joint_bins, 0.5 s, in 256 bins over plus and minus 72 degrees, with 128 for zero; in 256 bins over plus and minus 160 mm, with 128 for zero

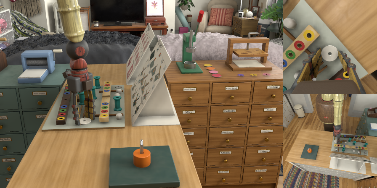R joints -23 42 45 86 0 6 62, 464 189 31, 0 0 -100, -63 -78 0, 54. Torso joints 429. Base. Camera 659 -956 574, 3 93 -37, 100 -4 -1

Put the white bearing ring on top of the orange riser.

128 125 125 133 128 129 128 85 128 128 128 128
